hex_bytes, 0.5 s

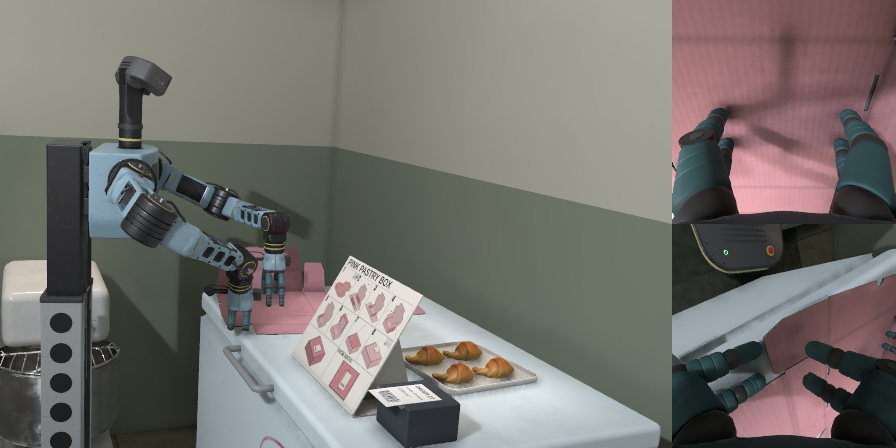R -212 602 1867, -2 86 52, -4 -52 85, 37, tips 19 -26 111, 19 26 111, -19 26 111, -19 -26 111. L -150 598 2120, 1 100 0, -21 0 98, 112, tips 19 66 131, 19 -67 131, -19 -67 131, -19 67 131. Base. Camera 612, 1 17 99, 100 -6 0

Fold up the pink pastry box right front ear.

80886F80C8039598CCAC68008008008008008008008008008008008008008008008008008001658007FA80D80080D802800800800800800800800800800
